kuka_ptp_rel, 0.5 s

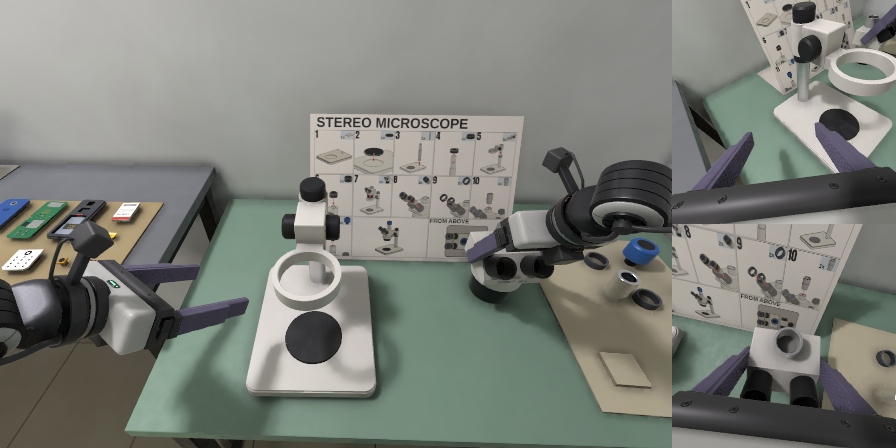R joints 111 78 -123 119 -118 58 58, 493 -386 819, 49 -7 -87, -13 -99 0, 104. L joints 54 62 -67 127 -125 44 22, 487 115 844, 54 -54 -64, -71 -70 0, 103. Torso joints 269. Base. Camera 153 -15 1245, 74 -13 -66, -18 -98 0

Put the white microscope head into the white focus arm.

R: PTP_REL {A1 5.00, A2 -0.57, A3 5.76, A4 2.64, A5 7.01, A6 8.86, A7 -1.36}
R: GRIP(93.8)
L: PTP_REL {A1 -0.08, A2 0.15, A3 0.00, A4 0.09, A5 -0.03, A6 -0.15, A7 0.00}
